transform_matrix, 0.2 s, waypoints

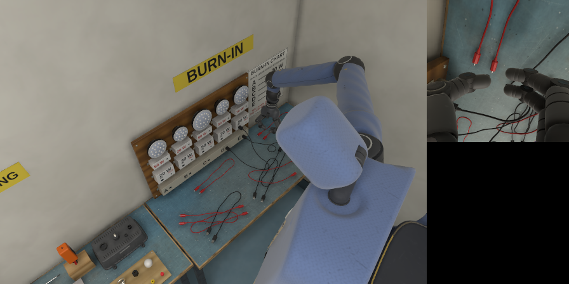R 653 -781 76, 1 12 -99, -98 -17 -3, 22, tips 0 -23 159, 15 21 160, -15 21 160. Base. Camera 8 395 1424, 47 -50 -73, -78 -61 -8
matrix: 0.173 -0.985 0.009 0.653 -0.978 -0.170 0.124 -0.781 -0.121 -0.030 -0.992 0.076; gripper: 0.022; thumb: 0.000 -0.023 0.159; index: 0.015 0.021 0.160; middle: -0.015 0.021 0.160
base: 0.000 0.000 0.000

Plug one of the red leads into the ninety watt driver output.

matrix: 0.199 -0.980 0.012 0.664 -0.973 -0.196 0.120 -0.784 -0.115 -0.036 -0.993 0.066; gripper: 0.023; thumb: 0.000 -0.023 0.158
